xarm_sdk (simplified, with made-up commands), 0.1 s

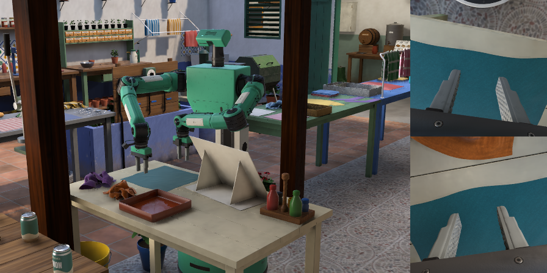R 680 -91 85, -1 0 -100, -20 -98 1, 47. L 384 -34 85, 0 1 -100, 20 98 1, 47. Base. Camera 2720 1521 887, -83 -50 -24, -52 86 -1
right.set_servo_cartesian([679.9, -90.9, 85.2, 179.6, 0.4, -11.4])
right.set_gripper_position(360)
left.set_servo_cartesian([383.7, -34.3, 84.6, 179.6, -0.2, 168.4])
left.set_gripper_position(360)
base.move(0.0, 0.0, 0.0)

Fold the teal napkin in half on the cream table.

right.set_servo_cartesian([678.9, -93.4, 52.1, 179.7, 0.3, -11.4])
left.set_servo_cartesian([385.0, -39.0, 51.9, 179.7, -0.1, 168.4])
base.move(-0.1, -0.2, 0.0)
